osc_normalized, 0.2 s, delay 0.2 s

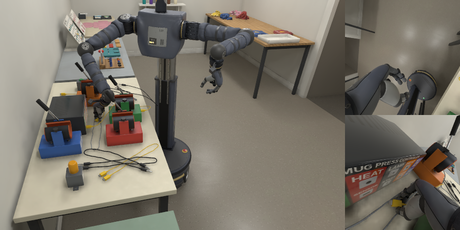R 436 -292 815, 9 -6 -99, -57 -82 0, 14, tips 14 28 125, 25 56 127, 6 57 125, -10 40 65, -21 39 59. L 441 372 1132, -23 -63 -74, 14 -78 62, 27, tips 15 -26 124, 24 -68 126, 6 -68 125, -10 -40 66, -22 -39 60. Base. Camera 1679 507 1711, -83 -21 -52, -26 96 4

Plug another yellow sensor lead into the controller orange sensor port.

[0.003, 0.001, 0.003, 0.000, 0.000, 0.000, 0.47, 0.005, 0.000, -0.006, -0.008, -0.001, -0.009, -0.002, 0.012, 0.001, 0.000, 0.000, 0.000, 0.000, 0.000, 0.000, 0.000, 0.000, 0.000, 0.000, 0.000, 0.000, 0.43, 0.000, 0.000, 0.000, 0.000, 0.000, 0.000, 0.000, 0.000, 0.000, 0.000, 0.000, 0.000, 0.000, 0.000, 0.000, 0.000, 0.000, 0.000]
